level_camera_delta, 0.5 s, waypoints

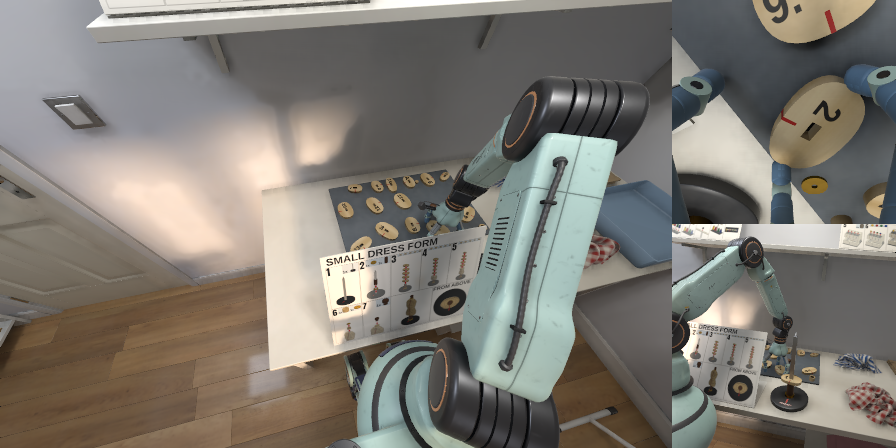R 365 696 443, -4 100 -4, 72 6 69, 97, tips 0 -55 147, 50 26 146, -51 27 147. Base. Camera 725, 0 82 57, 100 0 0

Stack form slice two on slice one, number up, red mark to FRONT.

R525328468500465500485t500500500i491498500m509498500 B500500500
